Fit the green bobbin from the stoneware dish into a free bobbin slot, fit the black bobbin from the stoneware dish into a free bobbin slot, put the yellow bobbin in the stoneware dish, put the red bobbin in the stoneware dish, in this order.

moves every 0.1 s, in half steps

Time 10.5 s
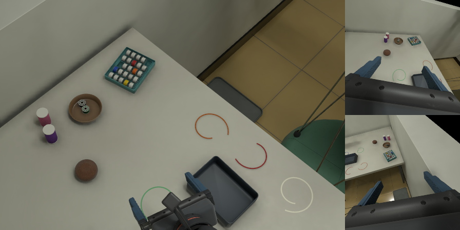C560 R549706530438564456437492577110e645779574 L509717334464555575590498544110e641738267

R503498500 L503498500
L490504520499498499500
L470516551496496499500
L456526576496494499500
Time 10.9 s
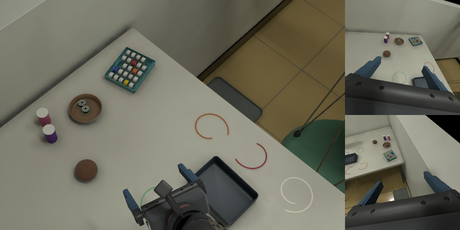C560 R549706530438565456437492577110e645779574 L506719339463556574589498546110e637739269

L451530585496494499500
L452532584496494499500
L452530581496494499500
L454532579496494499500
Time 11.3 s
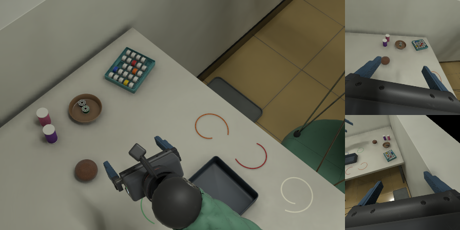C560 R549706530438565456437493577110e645779574 L493728360461559570587498550110e625743279

L458532575496492499500
R503496497 L456532573496492499500
L459532568496494499483
L461534567496494499500
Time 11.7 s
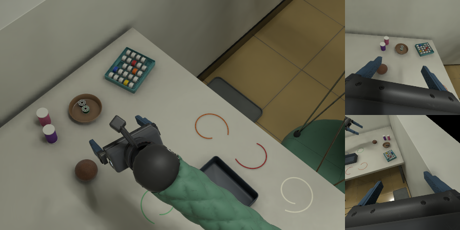C560 R549706530438565456437493577110e644779574 L484735374459562567584498554106e615745290

L463534566496494499472
L463532563496494499500e455502551
L464534562496494499484
L465536560496494499500
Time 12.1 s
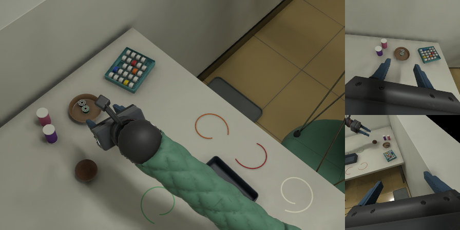C560 R549706530438565456437493577110e644779574 L475743389457565563582499557062e606747300

L467538559496494499484
R503496500 L464538559496494499500
L463540563496494499485
L463542566496494499500e458500565
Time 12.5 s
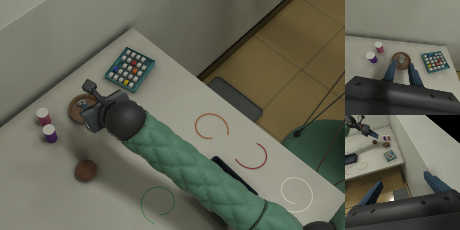C560 R549706530438565456437493577110e644778574 L466754405456568559579500561031e599749313

L464542564497492497494e461498565
L469542553497494497500
L480544538497496500500
L491544519
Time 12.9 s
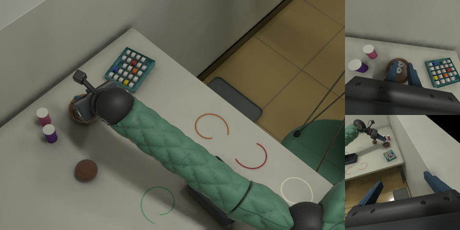C560 R549707530438565455437493577110e644778574 L459764415454570555577500564025e593749324

L498544506
L501532499
R503496497 L503512497
hold
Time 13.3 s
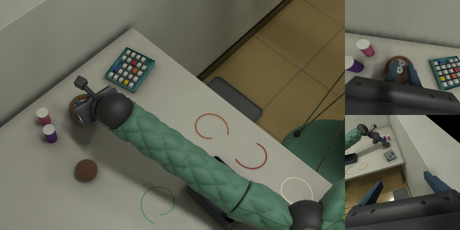C560 R549706530438565456437493577110e644778574 L459770416454569555577500564025e594752326

L503496500
hold
R503496500
hold
L504494496
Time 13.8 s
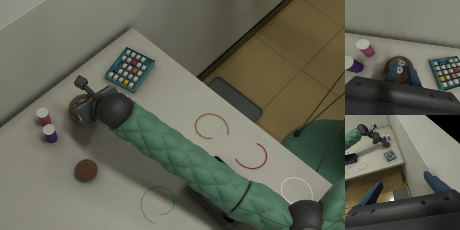C560 R549706530438564455437493577110e644778574 L459770416454569555577500564025e594752326

L504492496
hold
L503496500
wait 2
L502510494
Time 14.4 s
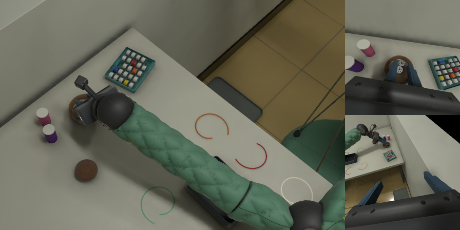C560 R549706530438564455437493577110e644778574 L459770415454569555577500564025e594752326

L506524490
L505528491e502504504
L504526496
L503518497
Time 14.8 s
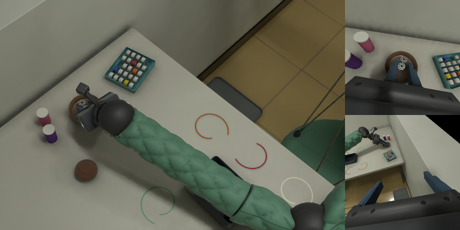C560 R549706530438564456437493577110e644778574 L460775414454570555577500564025e596754325

L503514500
L501504499
hold
L501496499500500500492
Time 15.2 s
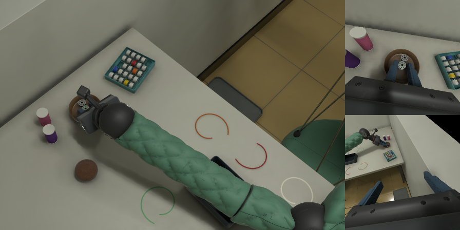C560 R549706530438564455437493577110e644778574 L460778414454569555577500564025e597755326

hold
hold
hold
hold
hold
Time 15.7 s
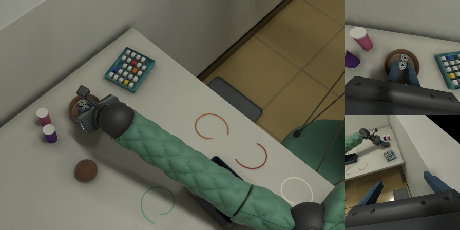C560 R549706530438564455437493577110e644778574 L460778414454570555577500564019e596755326

L504476498496506502500
L504458498489512506500
L504458498486516509500
L507474501484518509500
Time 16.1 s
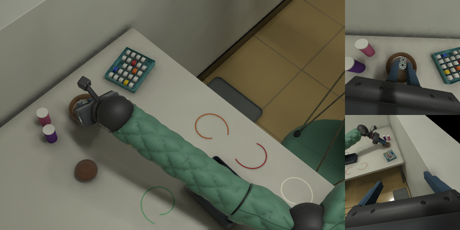C560 R549706530438564455437493577110e644778574 L460772414456572554582509556019e594751324

L510482501481522512500
L514486502480524514500
L517492502477526514500
L517494502477526514500e485476492
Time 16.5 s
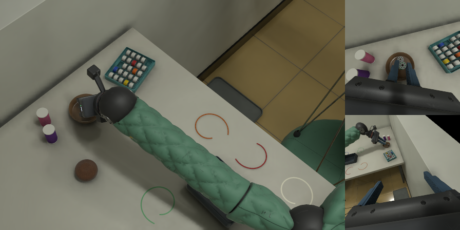C560 R549706530438564455437493577110e644778574 L462770415457575550589524539019e592747322

L516494500478526515500e487476491
L516496500478526515500
L516494500477526514500
L516496500478526513500
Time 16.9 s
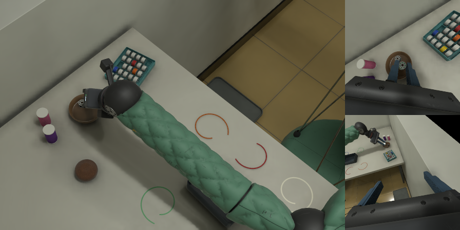C560 R549706530438564455437493577110e644778574 L465770415458579545591539516019e591742318

L516496500478526513500
L516496500477524514500
L516496503478526515500
L516498503480526514500
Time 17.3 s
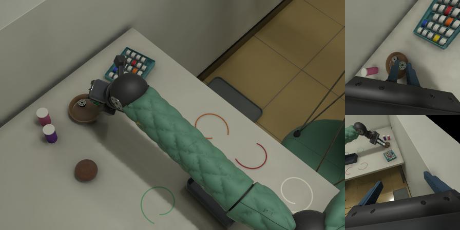C560 R549706530438564455437493577110e644778574 L468770416457582539586550491019e590739316

L516496500478524513500
L516496500477526514500e488476495
L516498500477526514500
L516500500477526514500
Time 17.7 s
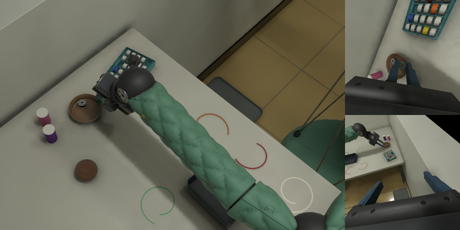C560 R549706530438564455437493577110e644778574 L472770416455583533575555462019e589734313

L516498503478526515500
L516500500478526515500
L516502500477526514500
L514500502478524513500
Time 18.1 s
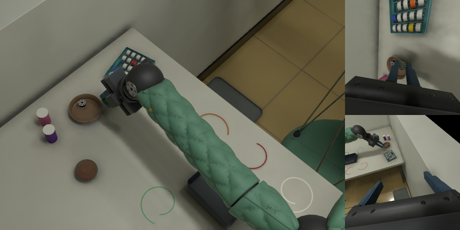C560 R549706530438564455437493577110e644778574 L474771417452583528561554442019e588731311

L514500502480524514500e491480498
L517500502478526515500
L517500502477526514500
L516502500477526514500
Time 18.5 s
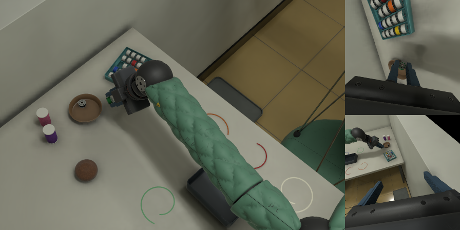C560 R549706530438564455437493577110e644778574 L477772418448582523539547421019e588727308

L516502500477526514500
L516504500478524513500
L514502502480526514500
L516502503478526515500e494482498
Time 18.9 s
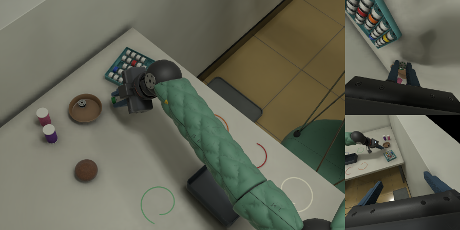C560 R549706530438564455437493577110e644778574 L480773418444580520520537409019e587723306

L516502500478526515500e491480498
L516504500477526514500
L514504499477526514500
L511504502480524514500
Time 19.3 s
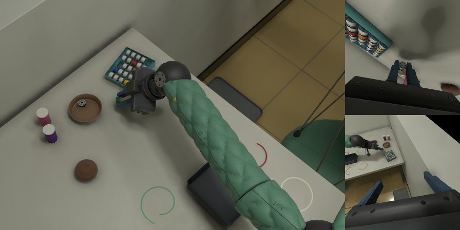C560 R549706530438564455437493577110e644778574 L483775418438576518495519402019e587719304

L511506502481520512500
L508508500484516509500
L504508498488514508500
L503512500489514506500
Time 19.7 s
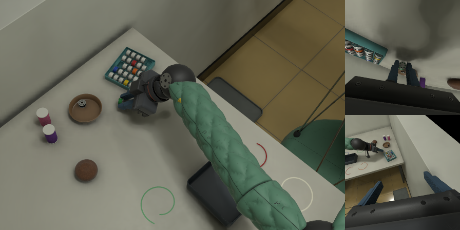C560 R549706530438564455437493577110e644778574 L484777419435574517482507402019e586718303

L503512500491514508500e495494506
L503510500491512508500
L503506497493508505500
hold
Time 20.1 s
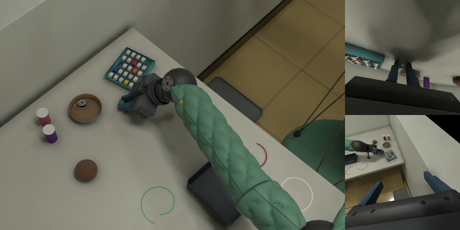C560 R549706530438564455437493577110e644778574 L484780419433572518475500403019e586716303

hold
L503498500
L503498500500500500507
hold
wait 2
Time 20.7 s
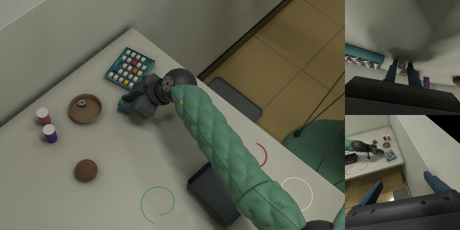C560 R549706530438564455437493577110e644778574 L484780419433572518474500403026e586716303

hold
hold
hold
hold
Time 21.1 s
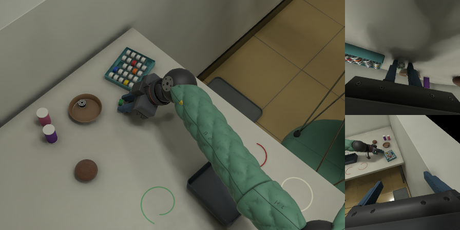C560 R549706530438564455437493577110e644778574 L484780419433572518474500403026e586716303

hold
L501498501
hold
hold
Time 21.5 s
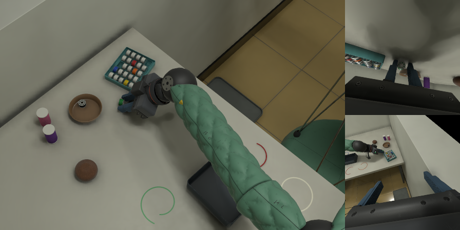C560 R549706530438564455437493577110e644778574 L484780419433572518474500403026e586716304

hold
L501480499504494493500
L501464499509490487500
L503466500512486481500
